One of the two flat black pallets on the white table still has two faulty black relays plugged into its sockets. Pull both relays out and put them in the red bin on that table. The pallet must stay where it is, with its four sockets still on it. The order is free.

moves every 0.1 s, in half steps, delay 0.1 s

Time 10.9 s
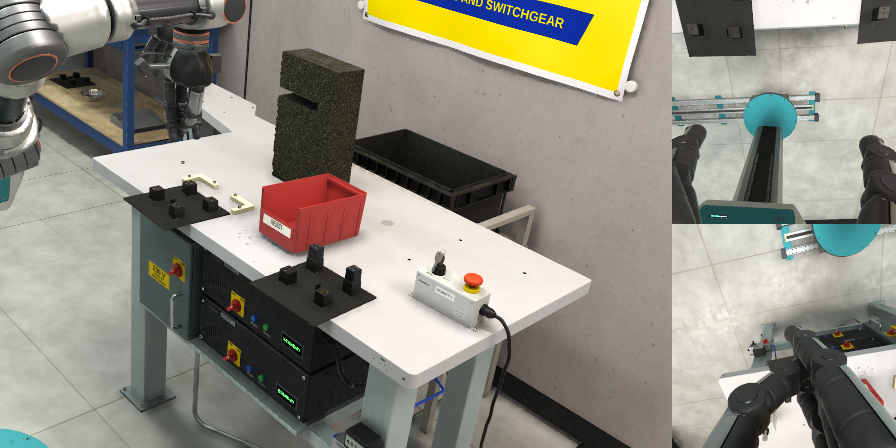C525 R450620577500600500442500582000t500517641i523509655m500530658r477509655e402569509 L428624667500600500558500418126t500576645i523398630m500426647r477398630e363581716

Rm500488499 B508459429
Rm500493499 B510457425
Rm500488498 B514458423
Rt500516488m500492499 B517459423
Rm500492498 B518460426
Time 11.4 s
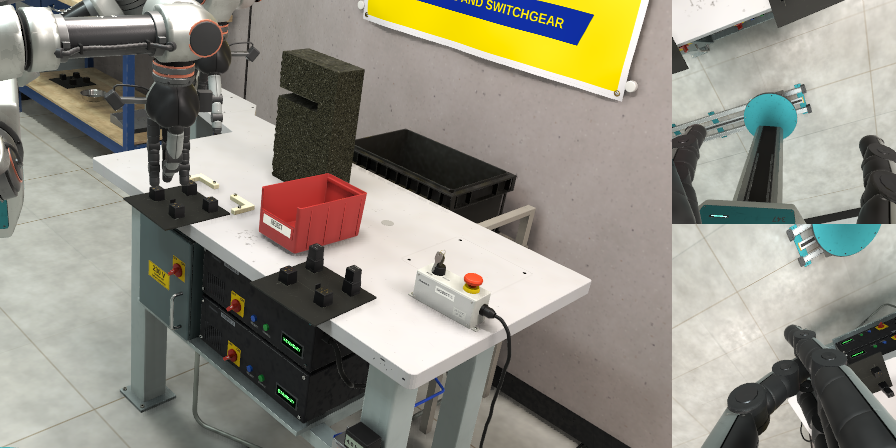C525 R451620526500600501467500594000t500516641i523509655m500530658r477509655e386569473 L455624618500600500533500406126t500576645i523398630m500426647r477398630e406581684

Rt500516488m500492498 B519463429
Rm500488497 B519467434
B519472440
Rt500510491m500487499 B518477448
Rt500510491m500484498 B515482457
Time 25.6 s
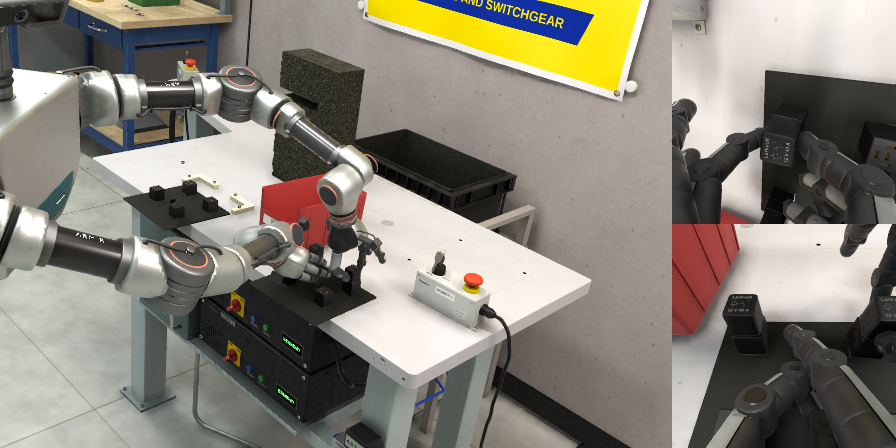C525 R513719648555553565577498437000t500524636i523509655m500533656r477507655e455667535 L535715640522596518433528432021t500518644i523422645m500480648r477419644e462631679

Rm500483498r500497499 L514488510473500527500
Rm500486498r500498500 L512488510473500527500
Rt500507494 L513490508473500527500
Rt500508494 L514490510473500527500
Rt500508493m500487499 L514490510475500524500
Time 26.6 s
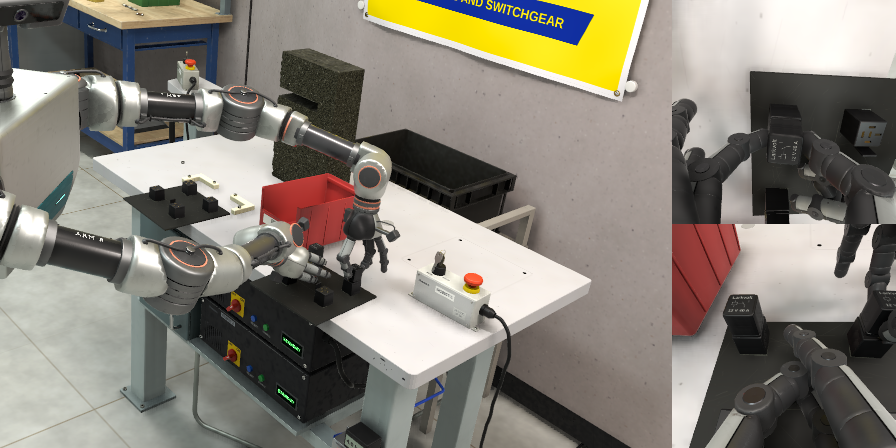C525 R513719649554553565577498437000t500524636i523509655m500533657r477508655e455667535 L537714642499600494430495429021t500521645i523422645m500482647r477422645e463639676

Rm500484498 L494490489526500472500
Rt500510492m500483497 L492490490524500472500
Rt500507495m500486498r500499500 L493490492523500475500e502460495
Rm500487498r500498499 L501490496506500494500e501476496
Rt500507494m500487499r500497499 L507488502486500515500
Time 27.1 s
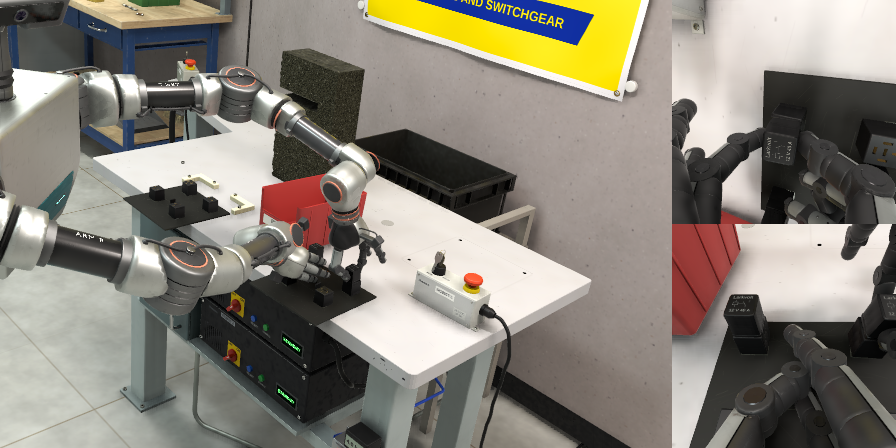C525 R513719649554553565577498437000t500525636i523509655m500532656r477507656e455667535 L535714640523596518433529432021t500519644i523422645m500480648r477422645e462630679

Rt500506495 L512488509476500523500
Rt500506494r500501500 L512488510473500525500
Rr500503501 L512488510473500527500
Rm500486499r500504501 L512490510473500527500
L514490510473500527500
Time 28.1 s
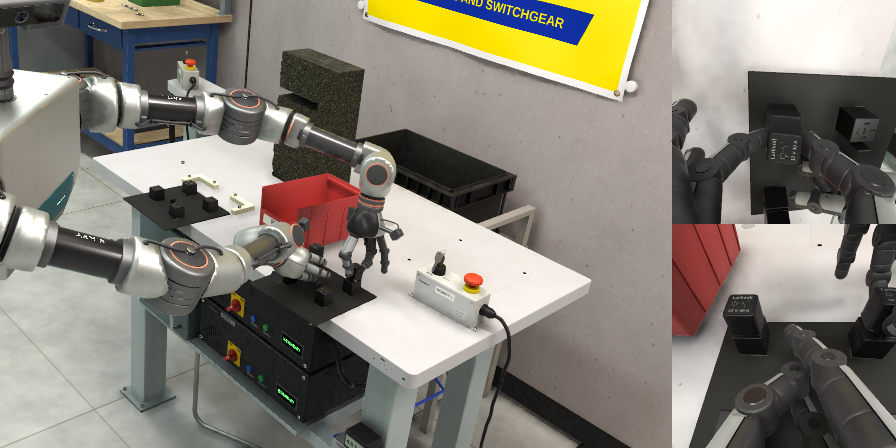C525 R513719649554553565577498437000t500525636i523509655m500533656r477506655e455667535 L537713642494599489430488430021t500520645i523422645m500482647r477422645e464640674

Rr500507500 L498490494515500484500
Rt500506495m500486499r500507500
Rr500507499
Rt500506494 L503492501500500500500
Rr500507498
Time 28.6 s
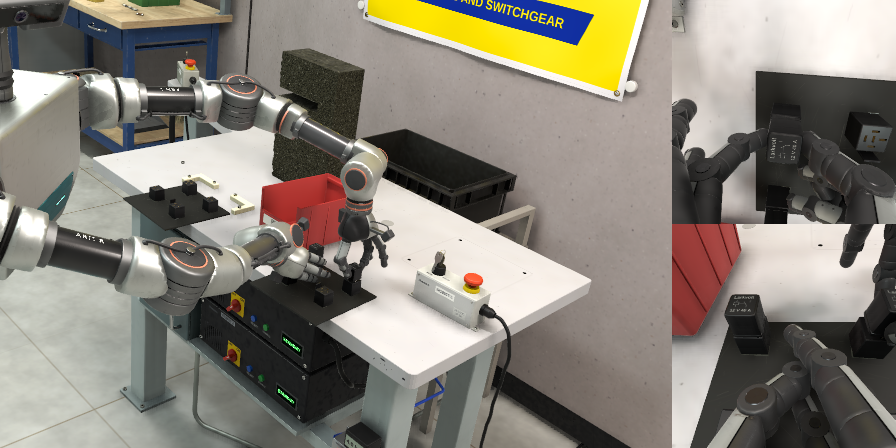C525 R513719649554553565577498437000t500526636i523509655m500533656r477508656e455667535 L537713641506600501430505429021t500520645i523422645m500482647r477422645e462635678

Rt500506495r500507500
Rr500505501
Rr500503501 L499494498509500490500
Rr500503502 L496494495522500477500
Rm500486498r500502502 L493494492527500473500
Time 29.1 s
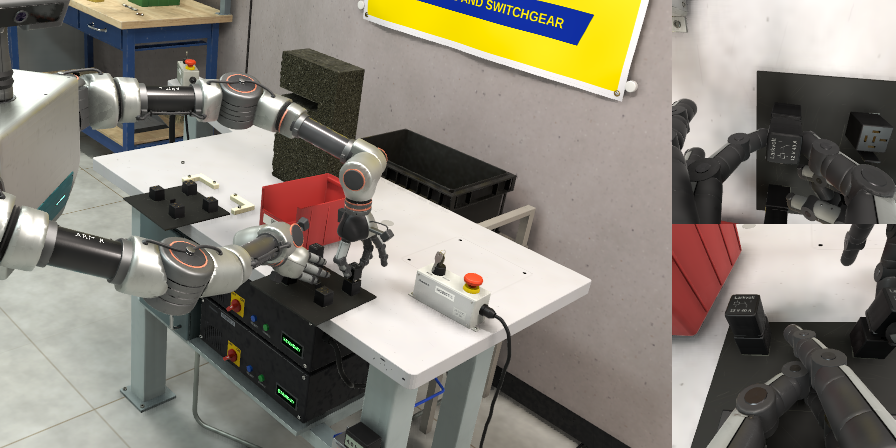C525 R513719649554553565577499437000t500525636i523509655m500533656r477512653e455667535 L536713641509599504430509429021t500520645i523422645m500482647r477422645e462634679

L494498494524500477500
Rr500501502 L501504502505500496500
Rm500486499 L510508509485500518500
Rt500506494r500501501 L513508512475500526500
Rr500501501 L513506512474500528500
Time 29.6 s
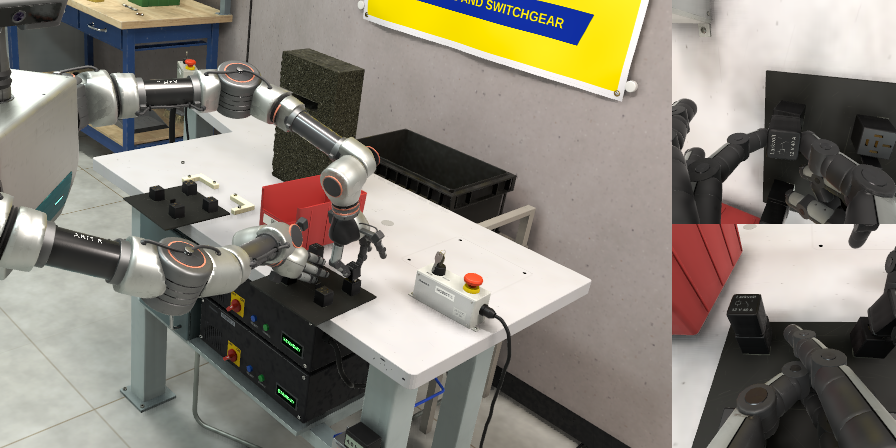C525 R513719649554552566578499437000t500526636i523509655m500533655r477511655e455667535 L535711640519597514431523431021t500520644i523422645m500481647r477423645e461630679

Rm500486500r500503501 L513506512474500528500
Rr500502501 L514506510471500527500
Rm500486499r500501501 L515504512471500527500m500541474
Rm500485498 L515504512475498526500
Rt500508494m500482497 L507504502494500508500
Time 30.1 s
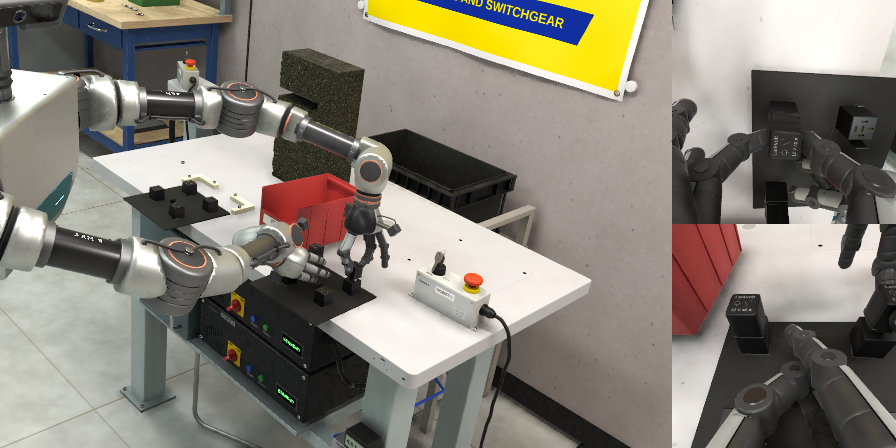C525 R513719649554553565577498437000t500525636i523509655m500533656r477509656e455667535 L537711642494599488430487430021t500521645i523422645m500482646r477423645e464640674

Rt500506495m500486498r500503500 L498504494516500486500
Rt500507493m500487499 L493504492525500476500
Rr500502500 L494504494525500474500
Rt500505495r500504501 L499504496515500484500
L502504499
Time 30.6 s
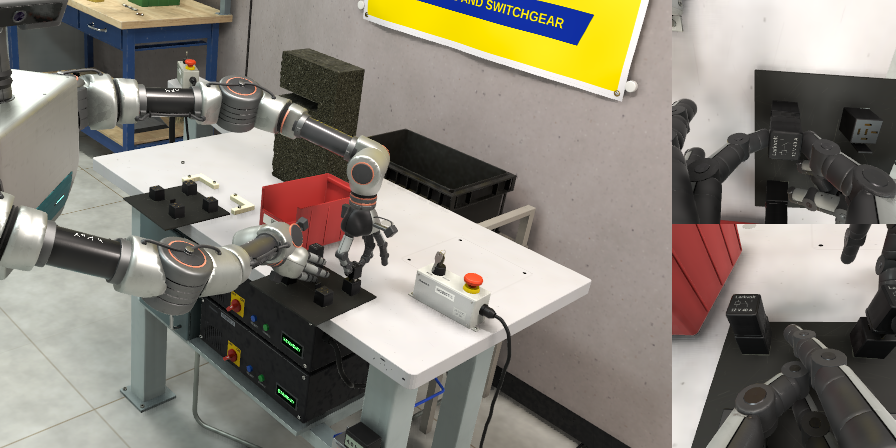C525 R513719649554553565578498437000t500525635i523509655m500533656r477508656e455667535 L537711641504600499430502429021t500521645i523422645m500482646r477423645e462635678

Rr500505500
Rt500506495r500505500
Rr500505500
Rt500508494r500505500
Rt500509492r500506500
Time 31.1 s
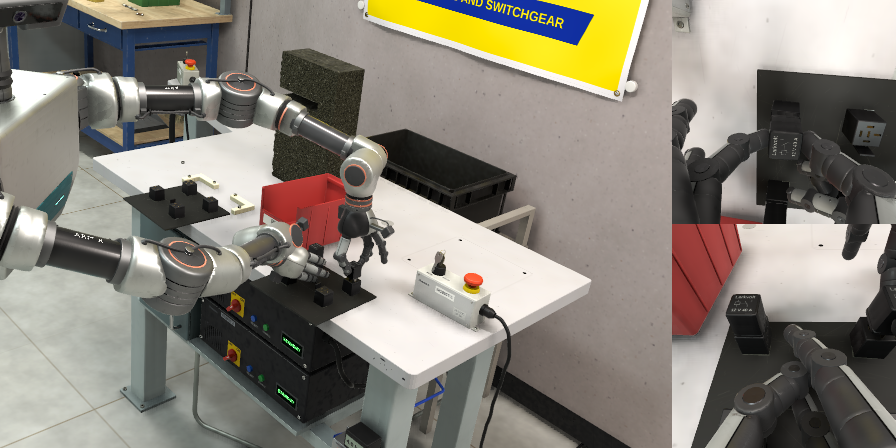C525 R513719649554553565578498437000t500525636i523509655m500532656r477508655e455667535 L536711641506600501430506429021t500521645i523422645m500482646r477423645e462634679

Rt500507494r500506499 L504504501
Rt500507494r500507499
Rt500505496m500486498r500508499
Rt500506496r500509500
Rt500507495r500506501
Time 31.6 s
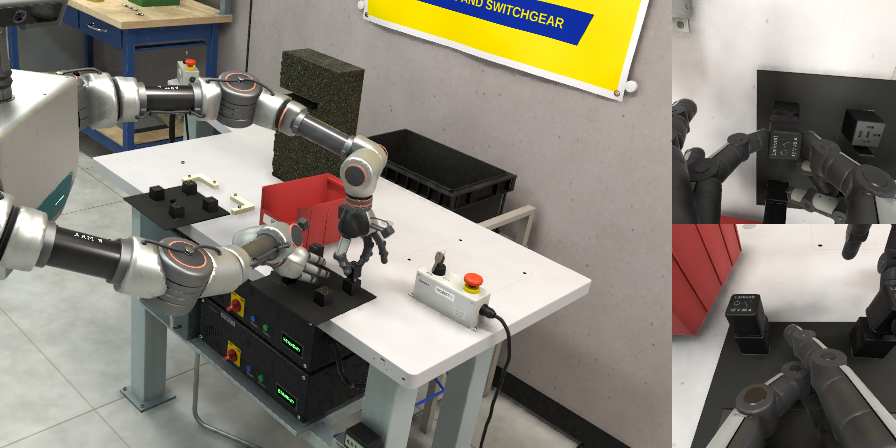C525 R513719649554553565577498437000t500525636i523509655m500533656r477511654e455667535 L536711641506600502430506429021t500521645i523422645m500482646r477423645e462634678

Rr500504501 L505488502m500540476
Rm500486499 L509456507
Rr500503502 L509430520500500500500
Rt500506494r500503502 L503418537499500498500
Rm500485500r500503502 L489424557499500496500e469452551
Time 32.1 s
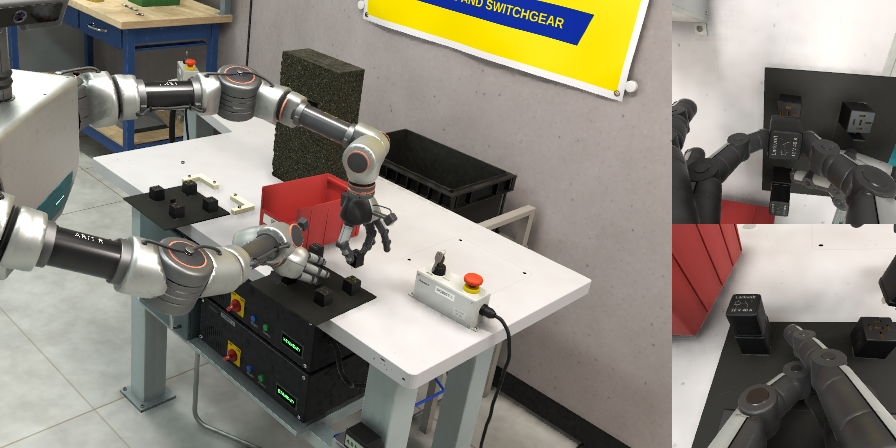C525 R513719649554553566578499437000t500526636i523509655m500534656r477512654e455667535 L537701643507600502430506429021t500521644i523422645m500482646r477423645e461629680

Rr500503502 L476442575498500494500
Rr500503502 L468460588500500494500
Rt500506494m500484499r500502501 L463472594500498494500
Rm500482498r500506502 L462480596498498494500
Rm500485498r500504501 L463488598498500494500
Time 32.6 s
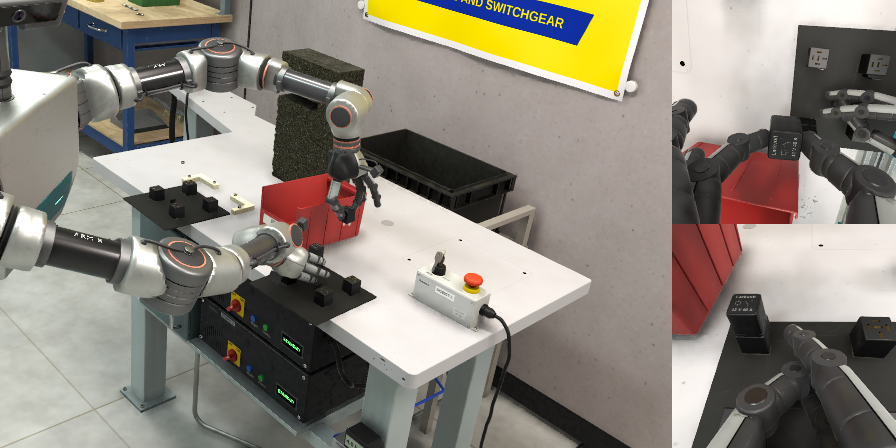C525 R513719649554553565578499437000t500525636i523509655m500534657r477510655e455667535 L528684663514599501431511429021t500521644i523422645m500482646r477423645e447621699

Rt500507494r500504501 L463494598500500494500
Rt500506495r500502501 L464502600500500494500
Rr500501501 L466508601498500494500e430510553
Rt500508494 L468514601499498496500e433512545
Rt500509492 L470518596501498496500e437514537
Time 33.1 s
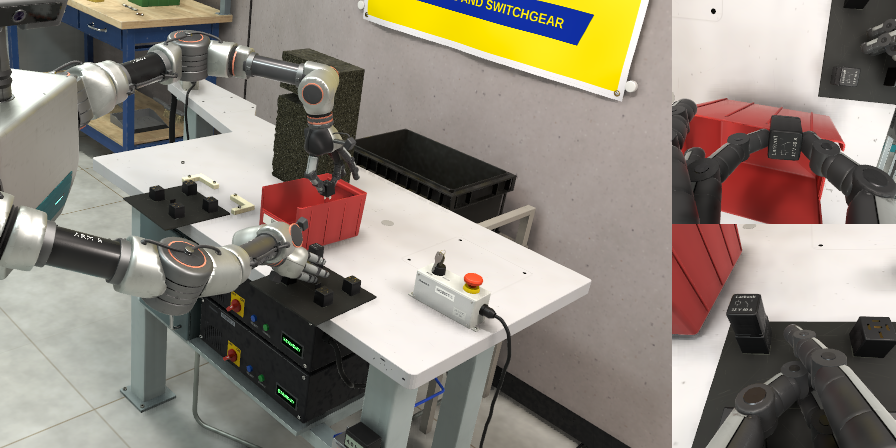C525 R512719649554553565578499437000t500525636i523509655m500532656r477509656e455667535 L516682689521598500432515428021t500521644i523422645m500482646r477423645e426622717

Rt500507495r500499499 L473520586501500496500
Rr500498499 L481516564
Rr500500499 L495510534
Rt500507494r500503500
Rt500506494m500486499
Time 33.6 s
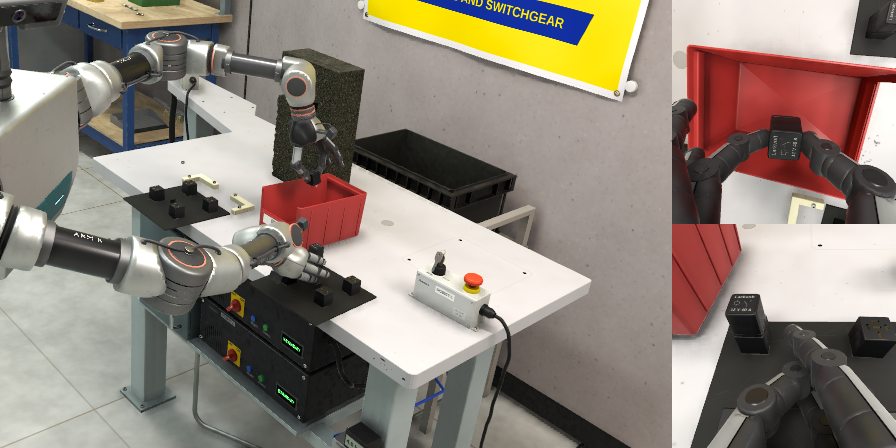C525 R513719649555553565577498437000t500526636i523509655m500533656r477509655e455667535 L508685708525597500433517428021t500521644i523422645m500482646r477423645e413626724

Rr500502500
Rr500501500 L505506502
L503510503
Rr500502501 L493530511503504508500
L481554519508506516500
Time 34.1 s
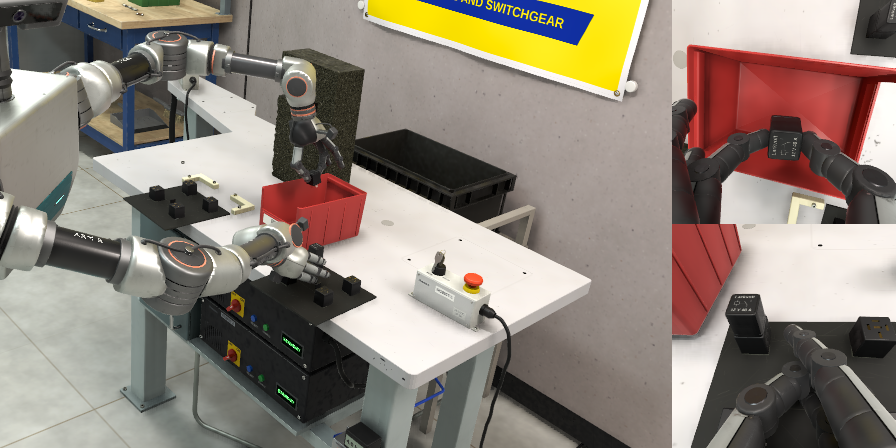C525 R513719649554553565577498437000t500525636i523509655m500533656r477510655e455667535 L508685708524597501433518428021t500521644i523422645m500482646r477423645e413626724

Rt500506495m500486498r500501501 L485578516508506516500
L495598510503504509500
Rm500486498 L501602508501502504500
Rm500486499r500502501 L504594505
L505574502
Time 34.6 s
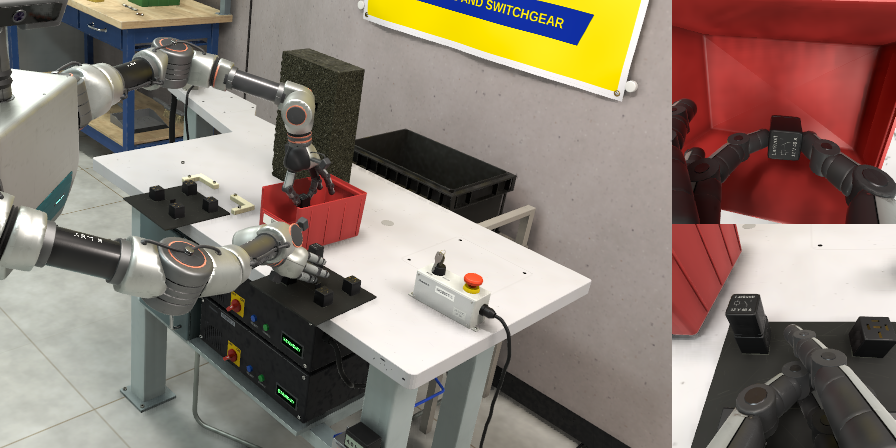C525 R513719649554553565577498437000t500525636i523509655m500533655r477509655e455667535 L504705711515599504428514432021t500521644i523422645m500482646r477423645e416631723

L505554502t500470485m500540477
Rt500506494r500503501 L505532502
Rm500486500r500504501 L505514502
hold
Rm500486499r500503500
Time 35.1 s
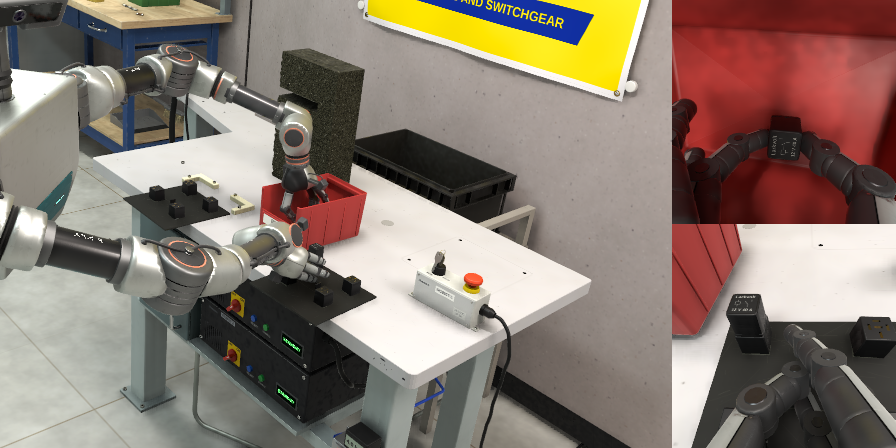C525 R513719649554553565578499437000t500525636i523509655m500533656r477509656e455667535 L504717711515599505428514432021t500521644i523422645m500482646r477423645e418634722

Rm500485498r500505501 Lt500476489m500534483
Rt500506495m500483497 L505506502t500490497m500514495
Rm500486498r500505500 Lt500501500m500500501
Rt500507494 Lm500499500
Rm500487499r500504500 Lt500502500m500500499
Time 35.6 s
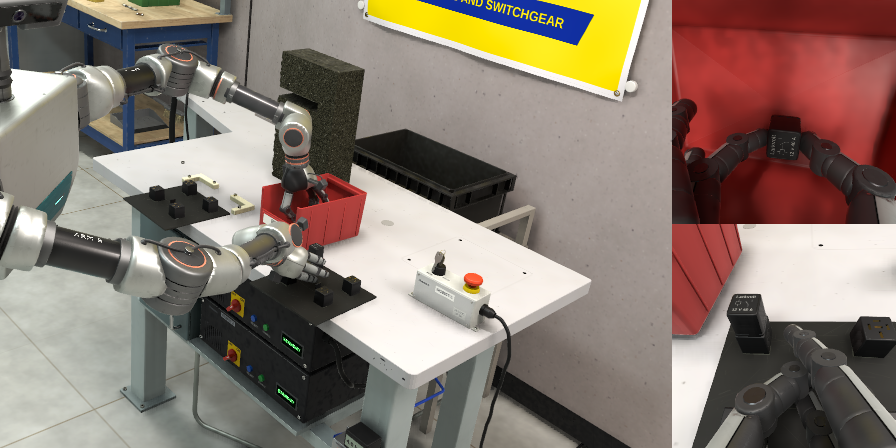C525 R512719649554553565578499437000t500525636i523509655m500532656r477509656e455667535 L504717711515599505428514432023t500521644i523422645m500480647r477423645e418634722

Rt500506495 Lt500502500m500499499
Rr500506500 Lt500505500i500497499m500495499r500497499
Rt500505495r500506500 Lt500507500i500488493m500493499r500486492
Rt500506495r500507500 Lt500505500i500483491m500495500r500483490
Rt500507495r500507500 Lt500502500i500484490m500498500r500483489
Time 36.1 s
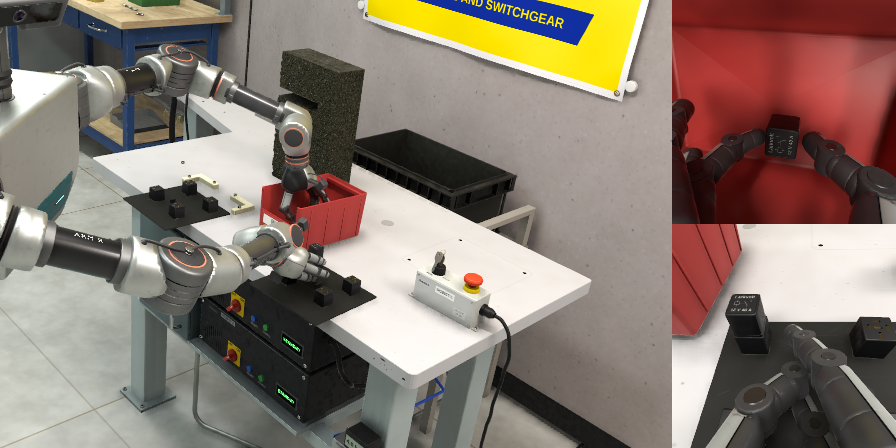C525 R513719649554553565578499437000t500525636i523509655m500533656r477508655e455667535 L504717711515599505428514432033t500526645i523418643m500475647r477418644e418634722

Rr500507500 L505502502t500502500i500488491m500498500r500487491
Rt500506495r500509500e495506504 L505474502t500503500i500495496m500497500r500492493e494484502
Rr500510500 L505440502i500496497r500495496
Rt500505496r500512500 L505416502r500497497
Rr500509499 L506404500i500496496r500497497
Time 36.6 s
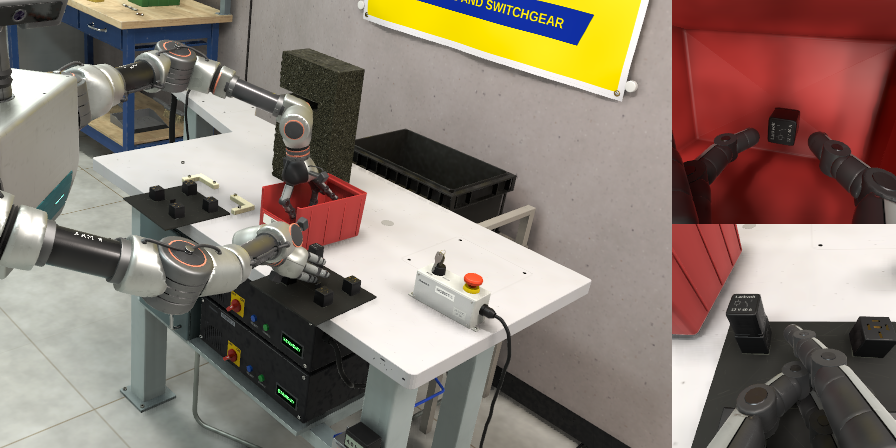C525 R513719649554553565577499437000t500526636i523509655m500533656r477510655e455667535 L504710711515599505428514432042t500530645i523403634m500471647r477401632e417631723

Rm500486498r500508500 L509404488499500503500i500496496r500497497
Rm500486499r500507501 L513412472497500503500r500496497
Rr500506502 L520440442495500504500i500498498
Rt500505495r500505503 L524474413491498505500r500497498e539476478
Rr500504503 L528496399489498504500
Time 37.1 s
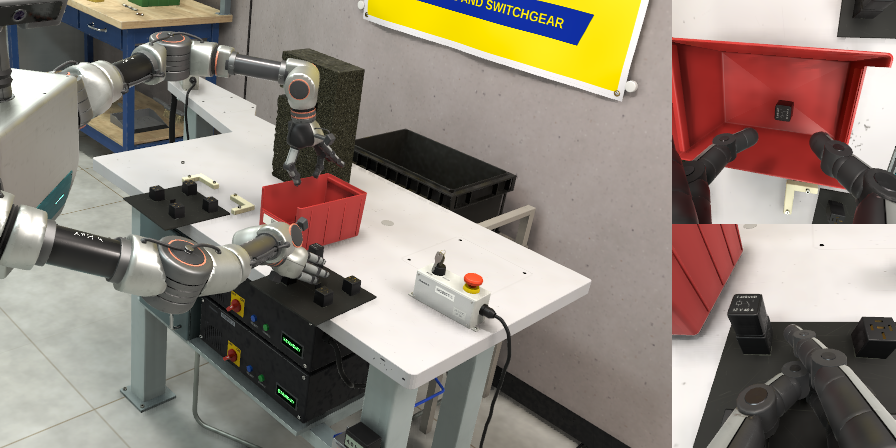C525 R512719649554553566578499437000t500525636i523509655m500533656r477513653e454667536 L505685704515599502428512431043t500531645i523402633m500470647r477398630e417625722

L529504398491498503500i500495495
Rr500504502 L528508399489500504500
L526510401489500504500
L524534413491498503500
Rr500504502 L522562426490498501500
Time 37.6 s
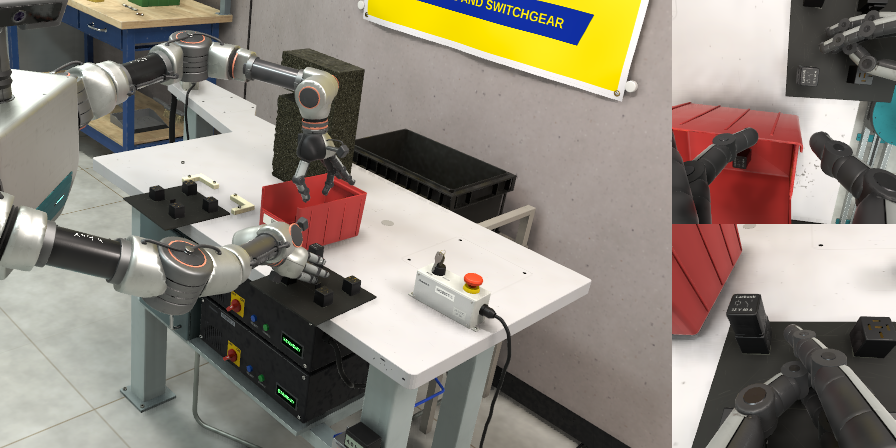C525 R512719649554553565578499437000t500525636i523509655m500533656r477511655e455667535 L511684675512599493429504430043t500531645i523402633m500470647r477398630e431623714

L514582457
Rr500507502 L508594487e516528490
Rr500505501 L506592500e509526495
Rt500506496 L506584504e507526495
Rm500486498r500504501 L506570504
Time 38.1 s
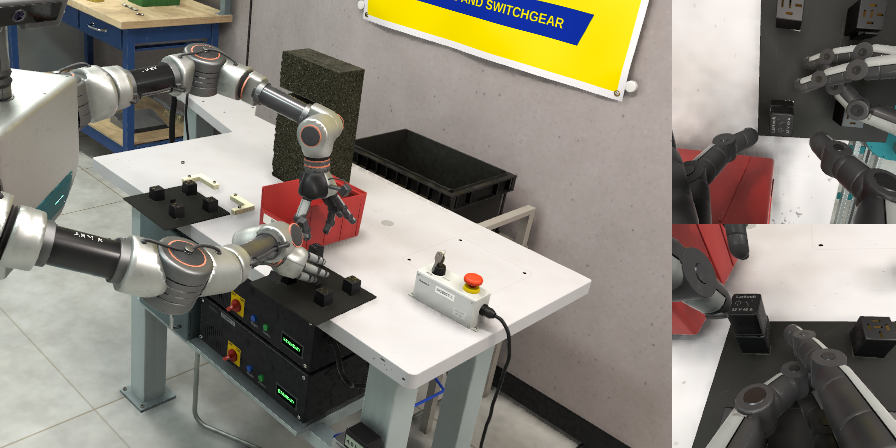C525 R512719649554553565577499437000t500525636i523509655m500533656r477510656e455667535 L514704663511599489430500429043t500531645i523402633m500470647r477398630e438629709

Rt500508494 L506554504
Rt500505495 L506532504
Rm500486499
Rr500506501 L505506502
Rm500486500r500505501
